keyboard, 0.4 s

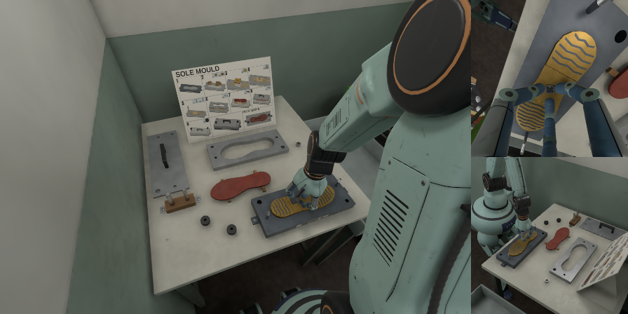R 217 615 338, 1 100 -1, -32 1 95, 21, tips 0 -18 146, 17 9 146, -16 10 146. Base. Head -19 50. Camera 1526, 0 76 65, 100 0 0

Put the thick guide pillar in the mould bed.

> r29 s1 z10 thumb 0 -3 0 index 1 1 0 middle -2 0 0
